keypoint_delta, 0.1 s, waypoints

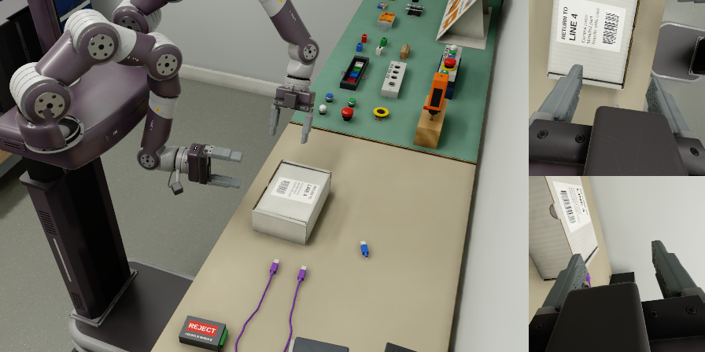R -73 902 1035, 98 7 -19, 7 -100 -4, 80. L 62 874 1147, -16 90 -41, -93 0 37, 78. Base. Camera 1059, 0 66 75, 100 0 0

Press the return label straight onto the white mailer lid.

R500500500499500498499500498 L503489513496500503505500500 B500501500
